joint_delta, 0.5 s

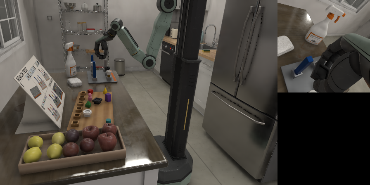R joints 4 9 135 -28 -111 27, 514 -109 1126, 3 -2 -100, 65 -76 3, 39, tips 20 25 148, 31 83 150, 9 83 150, -14 52 67. Torso joints 780. Base. Camera 609 1398 1462, -23 -89 -39, -97 23 4

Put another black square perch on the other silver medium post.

R650531446481510528485t501515497i499493499m500492498r500499501 B500500500
